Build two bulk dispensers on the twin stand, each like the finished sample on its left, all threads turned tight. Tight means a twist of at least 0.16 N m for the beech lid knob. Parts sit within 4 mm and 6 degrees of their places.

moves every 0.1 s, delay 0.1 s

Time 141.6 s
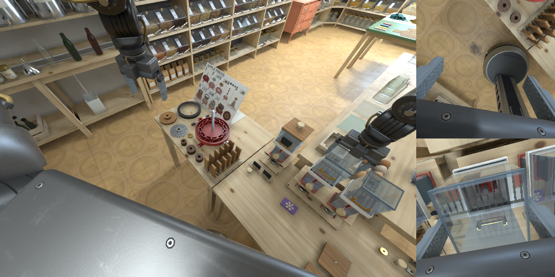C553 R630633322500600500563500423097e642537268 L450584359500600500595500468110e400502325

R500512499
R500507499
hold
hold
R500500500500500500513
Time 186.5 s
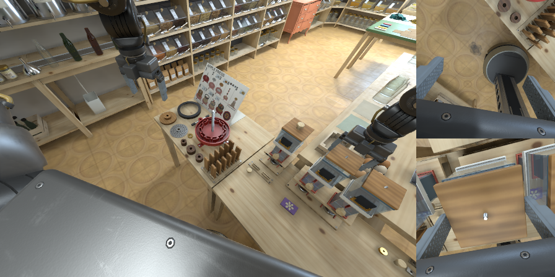C553 R630627322500600500564500423099e643535266 L450584359500600500595500468110e400502325

R500507500
R500509499501500499500
R501508499
R501504500
hold
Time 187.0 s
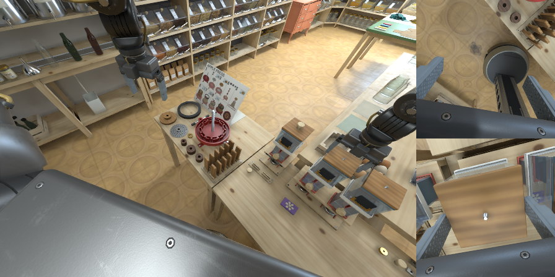C553 R630631322502600501564500423099e643537267 L450584359500600500595500468110e400502325

hold
R500500500500500500511
hold
hold
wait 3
R500493500
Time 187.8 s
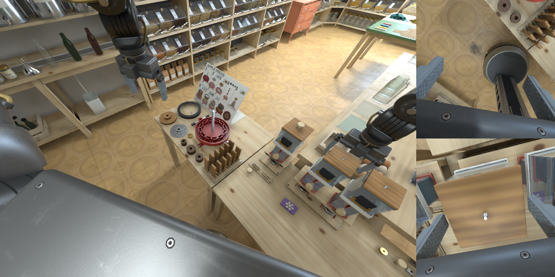C553 R630631322502600501564500423110e643537267 L450584359500600500595500468110e400502325

R500485500
R500477499
R500471496
R501467488500499500500
R503467477500497500500
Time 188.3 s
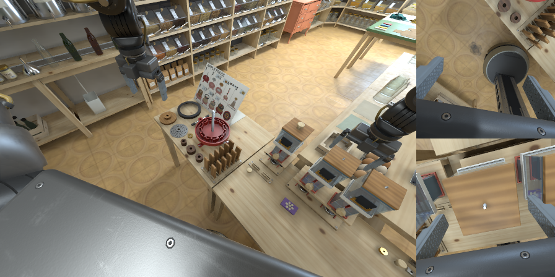C553 R630622321502600502564500423110e643532265 L450584359500600500595500468110e400502325

R508479464500493500500e515485465
R513493455499490500500
R516508452499487500500
R518517454499484500500
R520523457499482500500
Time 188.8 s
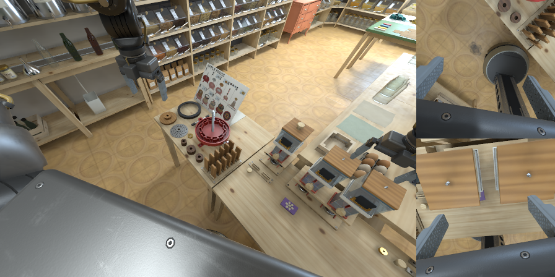C553 R636614303502600502574500433110e652528246 L450584359500600500595500468110e400502325

R521526459499481500500
R522529462500480500500
R523530463500479500500
R525531464499479500500
R526533466499478500500
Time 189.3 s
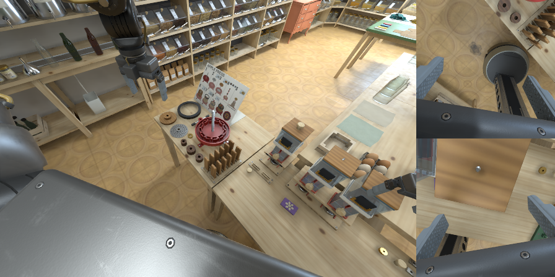C553 R647628281501600502593500464110e659538224 L450584359500600500595500468110e400502325

R527534469500477500500
R528534471500477500500e502523473
R528534472500477500500e500522478
R529535473500477500500e499517483
R530535475500477499500e499513490
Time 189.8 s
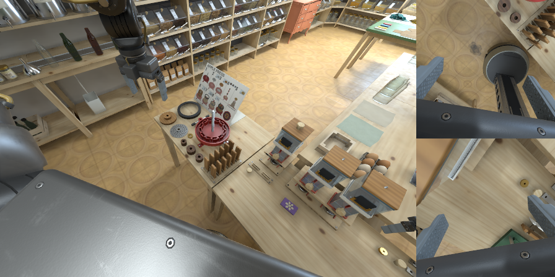C553 R662647264500600501600500505110e660550210 L450584359500600500595500468110e399502325

R531535476500478499500e499515495
R531536478500480500500
R532537479500481500500
R533537482500482499500
R533538483500483499500e499522517
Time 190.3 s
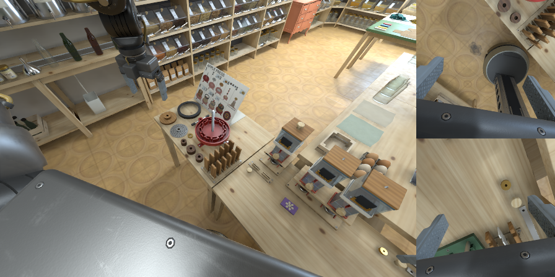C553 R679666252499600500590500543110e660557209 L450584359500600500595500468110e399502325

R532538485500485500500
R531539486500488500500
R528538490500493499500
R523534493
R514526497
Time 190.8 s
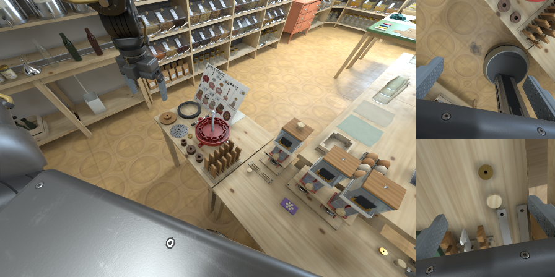C553 R696687244500600500577500563110e657572221 L450584359500600500595500468110e399502325

R506518499
R501509500
hold
R500500501
hold
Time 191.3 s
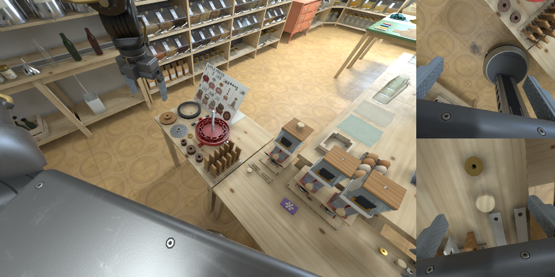C553 R700696243500600500578500563110e654583227 L450584359500600500595500468110e400502325

hold
R500505500500500500460
R500511499500500500460
R499516499500500500460
R500518500
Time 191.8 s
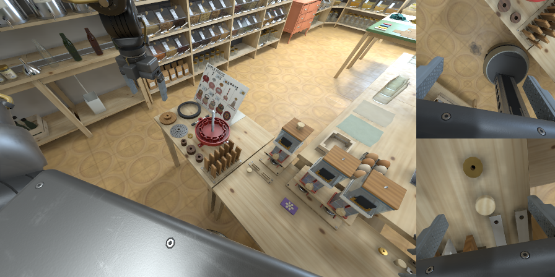C553 R700699243500600500578500563103e652586228 L450584359500600500595500468110e400502325

R500516500500500500460
R500511500
R500505500
hold
R500500499
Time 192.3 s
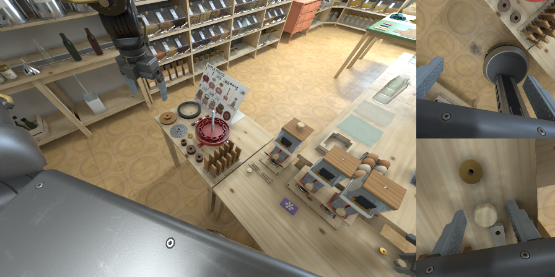C553 R700705243500600500578500563056e647596231 L450584359500600500595500468110e399502325

hold
hold
hold
R500500500500500500465
hold
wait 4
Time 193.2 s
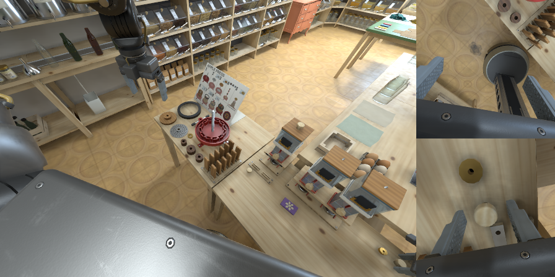C553 R700705243500600500578500563056e647596231 L450584359500600500595500468110e400502325

hold
hold
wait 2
R500499500500500500492
hold
hold
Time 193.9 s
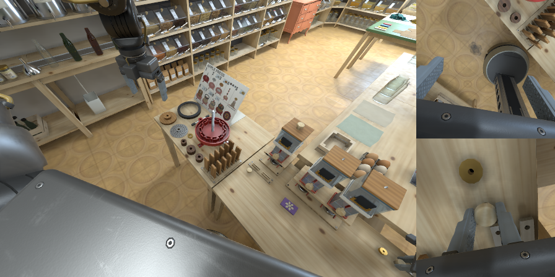C553 R700705243500600500578500563028e647596231 L450584359500600500595500468110e399502325

hold
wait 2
R500491500
R500480500
R500465502
R497453503
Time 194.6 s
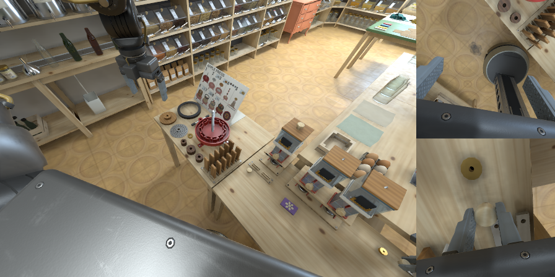C553 R700700243500600500578500563028e650589229 L450584359500600500595500468110e399502325

R495445504500499501500
R493444506500497501500
R491445509500496500500
R489446512500496500500
R486448515499496501500
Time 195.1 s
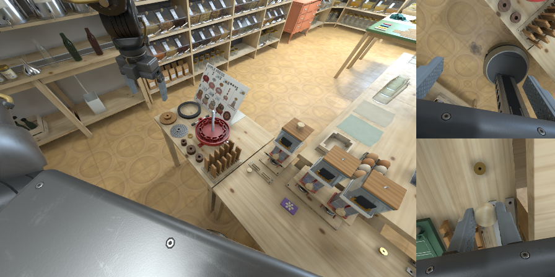C553 R697671246501600501575499566028e659563216 L450584359500600500595500468110e400502325

R484449518499496501500
R482452522499495501500
R480454525500495501500
R477456527500495500500
R475459529499494500500
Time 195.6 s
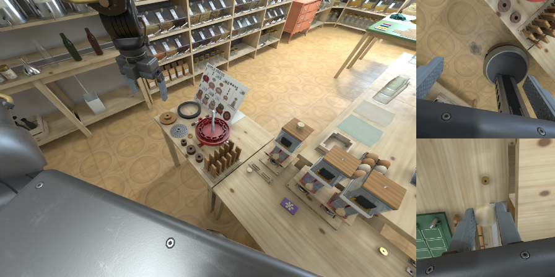C553 R687645257500600501569499573028e660551209 L450584359500600500595500468110e400502325

R473463532499494501500
R471465535500495501500e500484520
R469469536500495500500e498478526
R468473537499494500500e497476530
R467475538500494500500e495477534
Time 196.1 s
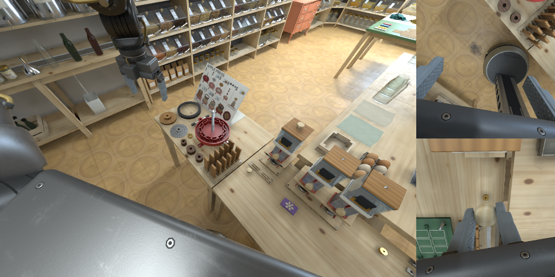C553 R672625275501600500561500580028e660542217 L450583359500600500595500468110e399502325

R465478540500495501500e494478534
R465483540500495501500e492482537
R464486541500495501500e488480541
R464490541500496500500e486481540
R464492542500496500500e484487542
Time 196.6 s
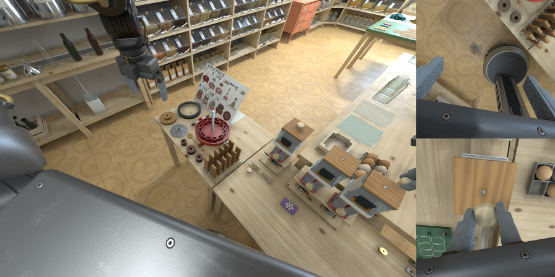C553 R653616296500600500553500585028e655531236 L450584359500600500595500468110e399502325

R463497542500496500500e483493542
R464502541e481497543
R467508538501499500500
R472513532
R482515521
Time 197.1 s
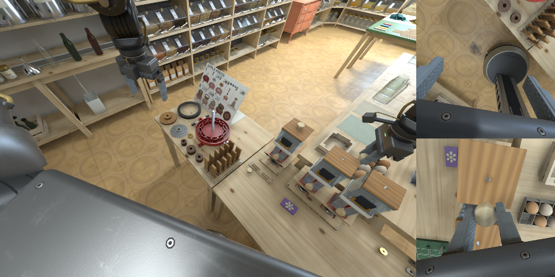C553 R634617318500600500549500587028e646528259 L450584359500600500595500468110e400502325

R491513511
R497508504
hold
hold
hold
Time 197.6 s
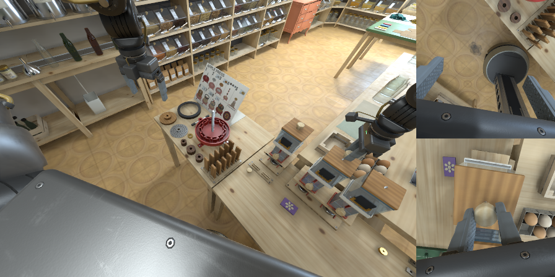C553 R630622322500600500549500587028e642531266 L450584359500600500595500468110e399502325

R500504500500499500500
R500508499
R500509499
R500508500
R500506500
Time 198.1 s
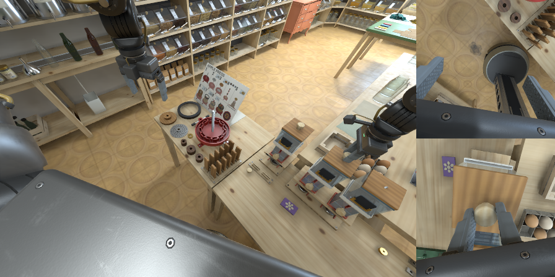C553 R630625322500600500548500588028e642533266 L450584359500600500595500468110e400502325

hold
hold
hold
hold
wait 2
R500502499500522501500
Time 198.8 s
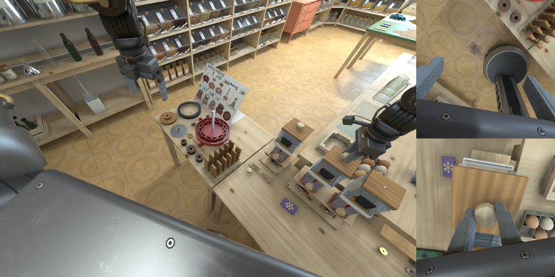C553 R630625322500600500548500588028e642533267 L450584359500600500595500468110e400502325

R500502500500543501500
R500502500499552500500
R500502499499553500500e499502502
R500502499500553500500e499496500
R500502500500553500500
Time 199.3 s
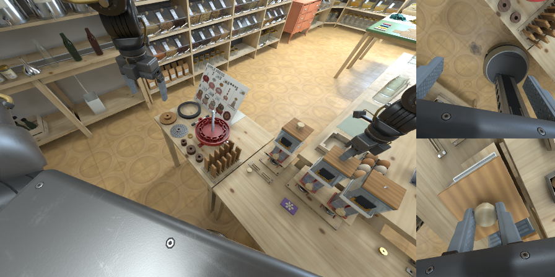C553 R630625322500600500596500528028e643536267 L450584359500600500595500468110e400502325

R500502500500553500500e500501500
R500502499500553501500
R500502499500553500500e501501499
R499502500500553500500e499498501
R499502500500553500500
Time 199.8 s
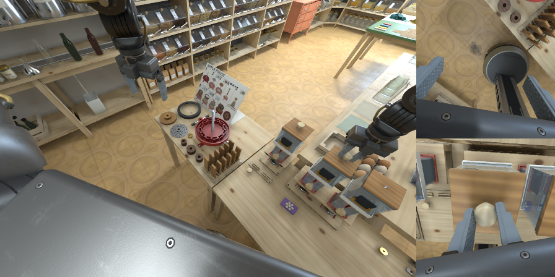C553 R630625322500600500577500436028e643536266 L450584359500600500595500468110e400502325

R499502500500553500500e500501500
R500502500500553501500e499498501
R500502500500552501500
R499502500500553500500e501501499
R499501500500553500500
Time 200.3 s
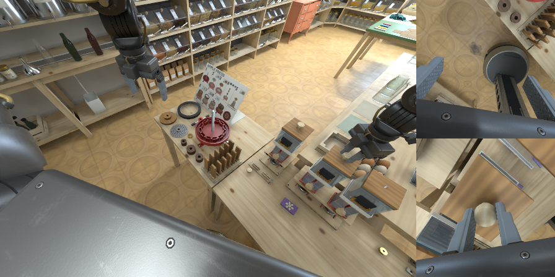C553 R630625322500600500491500400028e643535267 L450584359500600500595500468110e400502325

R500501500500554500500e500503501
R500502500500553500500e499499501
R500501500500553500500
R500501500500553500500e500500500
R500501500500553500500e499498501
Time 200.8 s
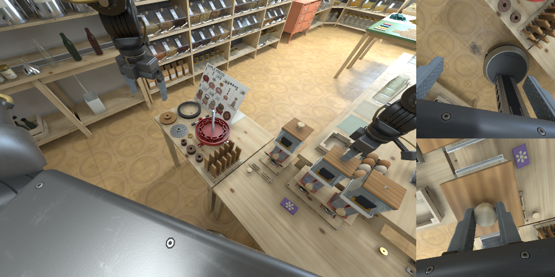C553 R630625322500600500412500452028e643536267 L450584359500600500595500468110e400502325

R500501500500553500500
R500501500500553500500e500500500
R500501500500552500500e499498501
R500501500500552500500
R500501500500549500500e501505500
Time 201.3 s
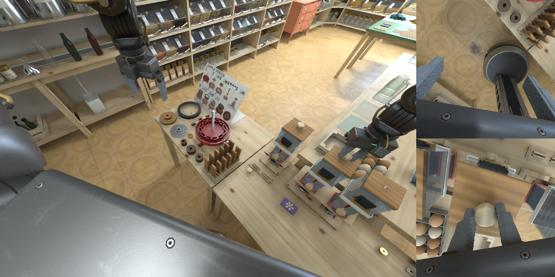C553 R630625322500600500411500546028e643535267 L450584359500600500595500468110e400502325

R500501500500531500500
hold
hold
hold
R500501500500500500510
R500501500500500500509
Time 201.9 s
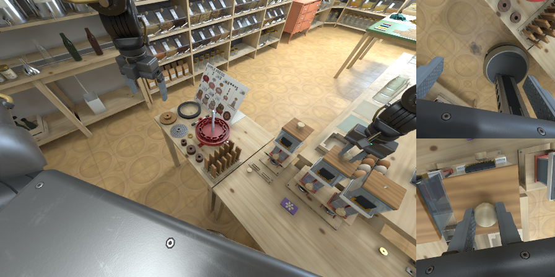C553 R630625322500600500434500575028e643536266 L450584359500600500595500468110e400502325

hold
hold
R500500500500487500500
R500500500500466500500
R500499500500450500500
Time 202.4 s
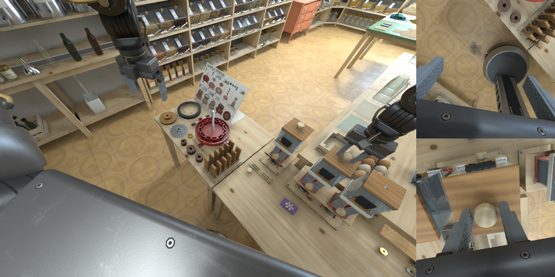C553 R630626322500600500429500571037e643537266 L450584359500600500595500468110e399502325

R500499500500445500500e497489501
R500500500500445500500
R500500500500446500500
R500500500500445500500
R500500500500445500500
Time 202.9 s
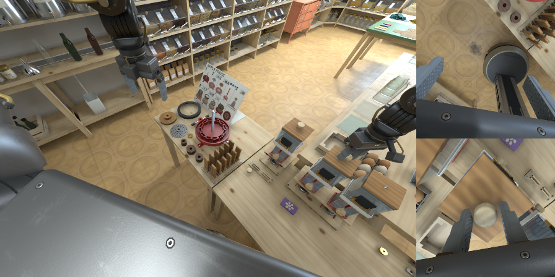C553 R630626322500600500402500481037e642532267 L450584359500600500595500468110e400502325

R500499500500445500500
R500500500500445500500e501499498
R500500499500444500500e502503498
R500500499500445500500
R500500500500445500500e500500500
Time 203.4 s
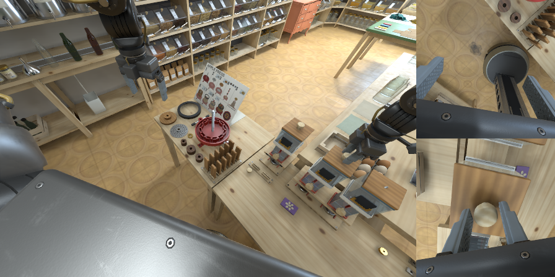C553 R630626322500600500466500406037e641531267 L450584359500600500595500468110e400502325

R500500500500445500500
R500500500500445500500e500500500
R500499500500445500500
R500500499500445500500e500499500
R500500500500445500500e501503500
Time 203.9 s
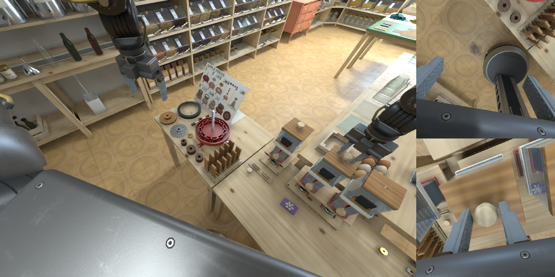C553 R630625322500600500562500421037e641530267 L450584359500600500595500468110e400502325

R500500500500445500500
R500500500500445500500e501502499
R500499500500445501500
R500500499500445500500e500500500
R500500500500445500500e500502501
